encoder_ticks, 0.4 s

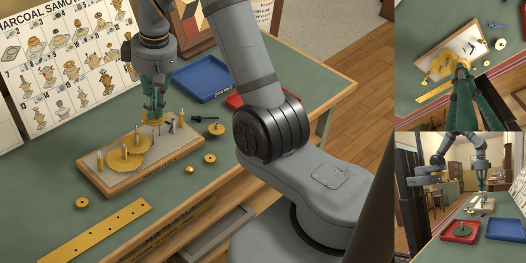R joints -3 12 36 103 -12 48 -30, 587 -55 141, 0 0 -100, 14 -99 0, 11. Torso joints 782. Base. Camera -181 618 1017, 50 -54 -67, -70 -71 5
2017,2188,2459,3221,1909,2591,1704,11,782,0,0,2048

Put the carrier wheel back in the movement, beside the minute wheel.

2013,2193,2492,3229,1924,2537,1718,8,782,0,0,2048
